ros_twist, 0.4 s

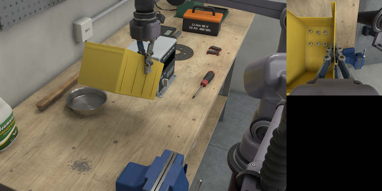R 374 3 1131, -7 7 -100, -98 16 8, 2. Camera 40 770 1599, 33 -75 -56, -91 -42 2

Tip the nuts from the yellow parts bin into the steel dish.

twist: {linear: {x: 0.116, y: 0.042, z: 0.027}, angular: {x: 0.45, y: -0.01, z: -0.56}}
gripper: {position: 0.000}
